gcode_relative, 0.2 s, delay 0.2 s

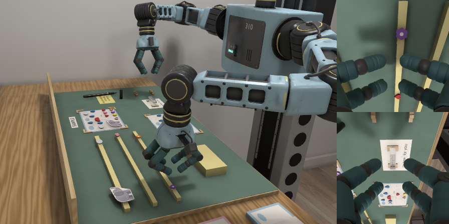R 337 -277 132, 0 26 -97, -100 0 0, 28, tips 19 -22 131, 19 22 131, -19 22 131, -19 -22 131. L 471 286 42, 0 -9 -100, 100 0 0, 14, tips 19 15 110, 19 -15 109, -19 -15 109, -19 15 109. Base. Camera 737 875 451, -36 -85 -37, -93 37 5

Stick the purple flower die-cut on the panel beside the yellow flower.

T2 G91 G1 X0.3 Y-0.2 Z-0.1 A0.0 B0.0 C0.0 S13.7
